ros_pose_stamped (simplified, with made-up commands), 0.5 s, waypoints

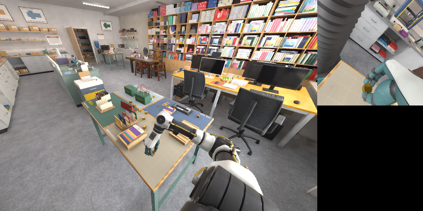R 348 -318 135, 0 0 -100, 0 100 0, 15, tips 16 29 125, 24 58 126, 6 61 125, -10 43 56, -22 42 51. Base. Head -46 32. Camera 57 -64 712, 59 -61 -54, -72 -70 0
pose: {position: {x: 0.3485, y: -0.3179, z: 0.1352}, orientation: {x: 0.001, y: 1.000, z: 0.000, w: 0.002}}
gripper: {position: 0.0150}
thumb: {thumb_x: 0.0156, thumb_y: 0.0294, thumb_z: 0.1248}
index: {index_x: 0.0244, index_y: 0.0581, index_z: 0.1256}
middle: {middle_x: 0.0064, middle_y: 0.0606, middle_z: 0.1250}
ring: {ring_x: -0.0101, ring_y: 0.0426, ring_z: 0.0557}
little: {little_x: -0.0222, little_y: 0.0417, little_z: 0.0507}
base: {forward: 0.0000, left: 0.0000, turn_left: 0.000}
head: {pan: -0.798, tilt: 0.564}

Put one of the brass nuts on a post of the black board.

pose: {position: {x: 0.3427, y: -0.3234, z: 0.1355}, orientation: {x: 0.001, y: 1.000, z: 0.003, w: 0.005}}
gripper: {position: 0.0006}
thumb: {thumb_x: 0.0174, thumb_y: 0.0444, thumb_z: 0.1208}
index: {index_x: 0.0224, index_y: 0.0499, index_z: 0.1228}
middle: {middle_x: 0.0060, middle_y: 0.0554, middle_z: 0.1230}
ring: {ring_x: -0.0106, ring_y: 0.0421, ring_z: 0.0564}
little: {little_x: -0.0217, little_y: 0.0418, little_z: 0.0509}
base: {forward: 0.0189, left: 0.0282, turn_left: -0.002}
head: {pan: -0.796, tilt: 0.564}
